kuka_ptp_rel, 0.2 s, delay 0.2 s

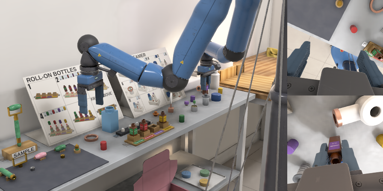R joints 50 14 75 0 -90 -32, 367 -556 58, 0 0 -100, -31 -95 0, 27. L joints 12 18 97 0 -115 -12, 522 309 207, 0 0 -100, 0 -100 0, 94. Torso joints 818. Base. Camera -252 1427 681, 43 -85 -31, -90 -45 -1

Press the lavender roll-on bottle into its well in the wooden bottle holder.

R: PTP_REL {A1 -3.85, A2 -3.82, A3 9.71, A4 -0.01, A5 -5.90, A6 3.84}
R: GRIP(0.0)
